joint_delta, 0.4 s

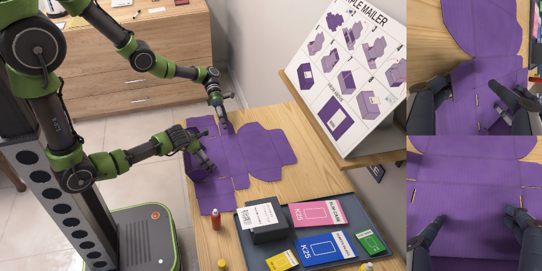R joints -26 -13 94 34 -47 84, 449 -31 23, 51 -2 -86, 7 -100 7, 108, tips 0 -63 146, 12 62 147, -12 62 147. L joints 11 25 38 73 -96 46, 563 122 37, 13 -62 -77, -22 -78 59, 50, tips 0 34 145, 12 -34 147, -12 -33 146. Torso joints 741. Base. Camera 328 -877 945, 10 72 -68, 98 -20 -8

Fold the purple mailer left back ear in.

R500506478502509491501t500500500i500500501m500500500 L501502499500499501499t500500500i500502499m500500500
